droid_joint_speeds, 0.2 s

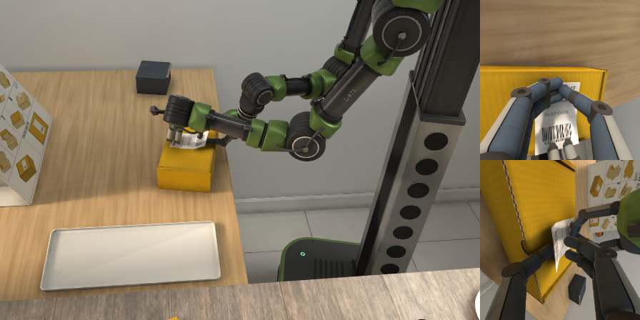R joints -42 5 101 -11 -92 37, 534 65 107, 84 5 -55, 54 4 84, 13, tips 0 -16 145, 12 14 147, -12 14 147. L joints -3 19 81 55 -85 92, 628 67 95, 20 -28 -94, -1 -96 28, 0, tips 0 6 144, 12 -4 145, -12 -1 143. Torso joints 721. Base. Camera 326 1341 1096, 6 -77 -64, -99 -12 5

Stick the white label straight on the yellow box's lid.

[-0.01, -0.01, 0.02, 0.00, -0.01, 0.01, 0.90, 0.000, 0.000, 0.000, 0.000, 0.000, 0.000, 0.000, 0.000, 0.000, 0.00, 0.00, 0.00, 0.00, 0.00, 0.00, 1.00, 0.000, 0.000, 0.000, 0.000, 0.000, 0.000, 0.000, 0.000, 0.000, 0.000, 0.000, 0.000, 0.00]
